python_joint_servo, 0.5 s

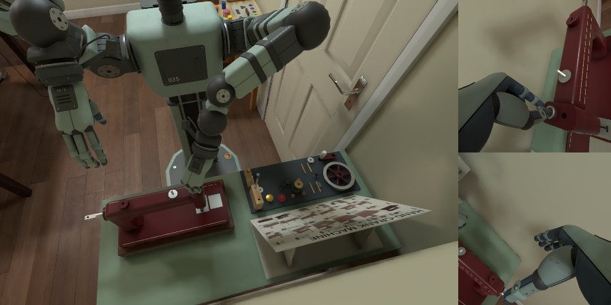R joints 161 38 65 111 78 -23 -21, 438 -186 478, 0 0 -100, 100 0 0, 81, tips 13 -10 103, 18 89 104, 3 90 105, -11 90 102. L joints 126 16 62 112 39 9 -33, 473 -37 256, 5 -2 -100, -76 65 -5, 0, tips 12 -30 104, 14 -45 105, 5 -37 57, -8 -35 50. Torso joints 783. Base. Camera 750 -7 849, -52 13 -85, 24 97 0
right.servo_j([2.814, 0.665, 1.129, 1.936, 1.355, -0.410, -0.359])
right.gripper.move(0.081)
right.move_thumb(0.013, -0.010, 0.103)
right.move_index(0.018, 0.089, 0.104)
right.move_middle(0.003, 0.090, 0.105)
right.move_ring(-0.011, 0.090, 0.102)
left.servo_j([2.196, 0.273, 1.081, 1.963, 0.687, 0.150, -0.575])
left.gripper.move(0.000)
left.move_thumb(0.012, -0.030, 0.104)
left.move_index(0.014, -0.045, 0.105)
left.move_middle(0.005, -0.037, 0.057)
left.move_ring(-0.008, -0.035, 0.050)
torso.move(0.783)
base.move(0.000, 0.000, 0.000)

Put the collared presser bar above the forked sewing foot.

left.servo_j([2.178, 0.270, 1.068, 1.968, 0.675, 0.175, -0.580])
left.move_thumb(0.014, -0.037, 0.102)
left.move_index(0.015, -0.040, 0.103)
left.move_middle(0.005, -0.037, 0.056)
left.move_ring(-0.008, -0.035, 0.049)
